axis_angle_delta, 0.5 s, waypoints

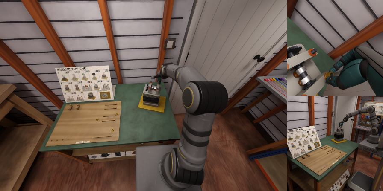R 582 4 228, -1 0 -100, 100 -3 -1, 2, tips 11 30 105, 14 50 106, 6 38 59. Base. Camera 17 154 746, 65 -4 -76, -6 -100 0

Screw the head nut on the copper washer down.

position: 0.0 0.0 0.0; gripper: 0.8; thumb: -0.1 -0.5 0.0; index: 0.2 0.5 0.0; middle: 0.0 0.0 -0.1
base: 0.0 0.0 0.0
